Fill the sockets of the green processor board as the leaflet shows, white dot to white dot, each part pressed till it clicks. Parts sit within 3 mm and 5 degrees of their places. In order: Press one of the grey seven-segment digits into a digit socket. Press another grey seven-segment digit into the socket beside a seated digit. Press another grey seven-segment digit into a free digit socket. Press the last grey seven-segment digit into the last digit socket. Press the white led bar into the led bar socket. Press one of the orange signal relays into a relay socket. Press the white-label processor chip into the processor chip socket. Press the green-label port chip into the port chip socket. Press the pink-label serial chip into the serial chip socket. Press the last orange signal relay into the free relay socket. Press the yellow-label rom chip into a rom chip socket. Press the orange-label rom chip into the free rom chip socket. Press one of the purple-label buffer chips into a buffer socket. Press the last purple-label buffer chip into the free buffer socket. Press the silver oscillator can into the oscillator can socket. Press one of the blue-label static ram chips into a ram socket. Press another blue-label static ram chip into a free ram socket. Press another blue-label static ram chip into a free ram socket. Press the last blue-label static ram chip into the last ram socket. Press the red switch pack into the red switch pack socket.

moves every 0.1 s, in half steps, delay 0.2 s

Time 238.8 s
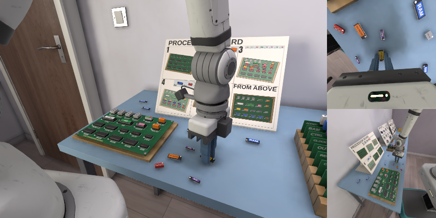C526 R525583336501600499566500575015e498437316

R452460524501544498500
R437472534500560500500
R425486541502572501500
R419494544502580501500
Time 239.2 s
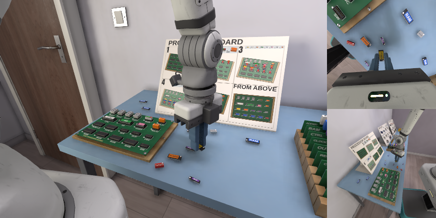C526 R517575340502600499583499556015e490432314

R416498544502582501500
R416500544500582500500
R416500544500582500500
R416500544502582501500
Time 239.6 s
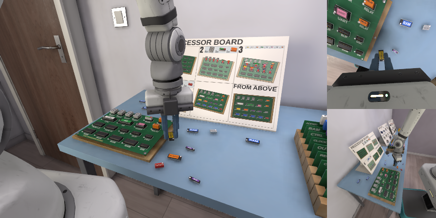C526 R500574349501600500600499501014e480430318

R415502546502582501500
R415502546502582501500
R415500546502582501500
R415500546502582501500
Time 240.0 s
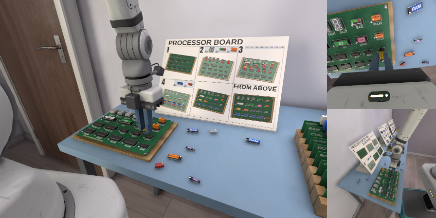C526 R480574360501600500578499438014e467430326

R415500546502582501500
R415500546502582501500
R415500546502582501500
R417502547502582501500
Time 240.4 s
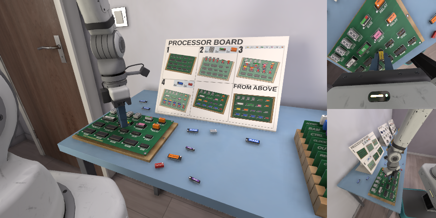C526 R461574370501600500529500404014e456432330

R420504545502578501500
R429506538500570500500
R446510530500554500500
R464514520502536501500
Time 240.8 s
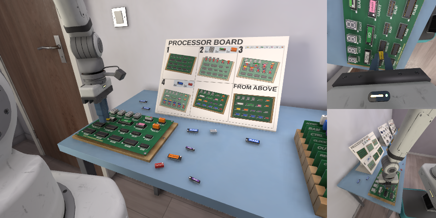C526 R445575379501600500473500404014e446435335

R482512510502518501500
R493506503
hold
R500500500500500500500
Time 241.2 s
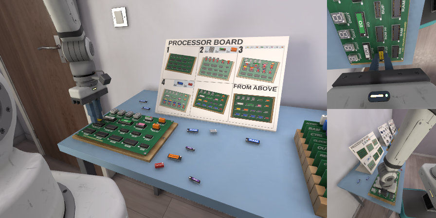C526 R439577382501600500457501410014e443437338

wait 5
R501502498
R504506498
R504508498
R503506499
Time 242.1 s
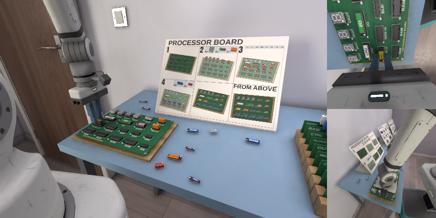C526 R440577382501600500457501410014e444437338

R503504499
R503504499
R501506498
hold
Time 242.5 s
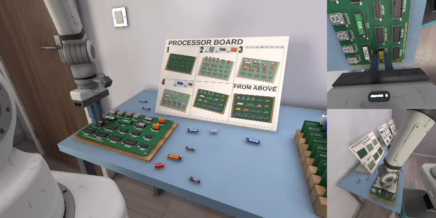C526 R440579382501600500457501410014e444438339

R500504500
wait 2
R500512500
R500518500
R500526500
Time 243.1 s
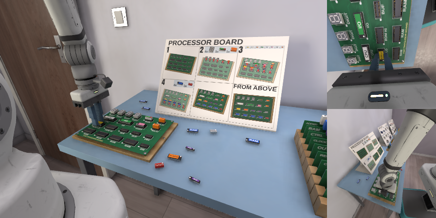C526 R440579382501600501457501410014e444438340

R501532498
hold
hold
R501518498
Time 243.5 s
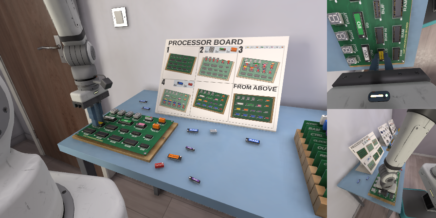C526 R440579382501600501457501410015e444438340

R500504500498500499511
R500502500
R501500498
hold
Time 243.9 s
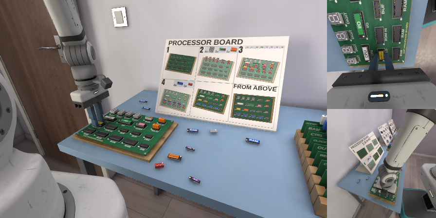C526 R440580382501600501457501410021e444438339

hold
R500494500
R504488498
R520480487
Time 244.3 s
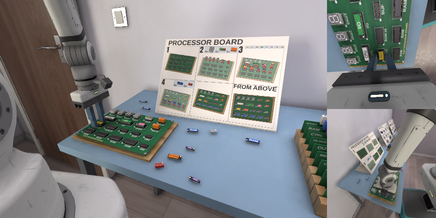C526 R440579381501600500457501410025e444438339

R539476475500498500504
R566482458
R587492443500496500500
R599498434499494502500
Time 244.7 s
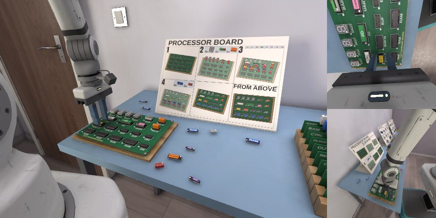C526 R448575376501600500458501409029e449434334

R601500431
R603500432498496499500
R604500430499494497500
R606500431501494498500
